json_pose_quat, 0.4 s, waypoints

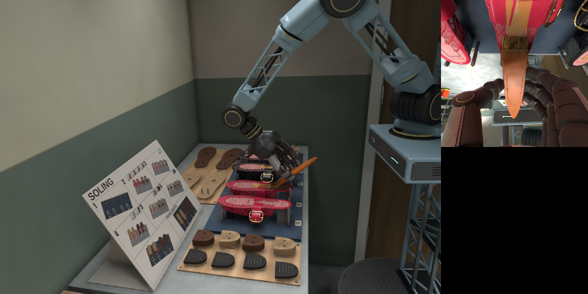R 487 82 128, -65 2 -76, -12 -99 7, 37, tips 0 -31 175, 30 29 178, 0 29 178, -30 29 178. Camera 593 1146 604, 12 -94 -33, -99 -10 -6
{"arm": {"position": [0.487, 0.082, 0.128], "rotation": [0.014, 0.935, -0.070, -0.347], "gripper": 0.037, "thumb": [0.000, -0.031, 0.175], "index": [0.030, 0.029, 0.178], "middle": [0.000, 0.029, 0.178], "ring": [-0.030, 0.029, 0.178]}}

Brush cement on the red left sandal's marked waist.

{"arm": {"position": [0.437, 0.088, 0.131], "rotation": [0.014, 0.935, -0.069, -0.348], "gripper": 0.022, "thumb": [0.000, -0.008, 0.167], "index": [0.030, 0.015, 0.174], "middle": [0.000, 0.014, 0.174], "ring": [-0.030, 0.016, 0.174]}}
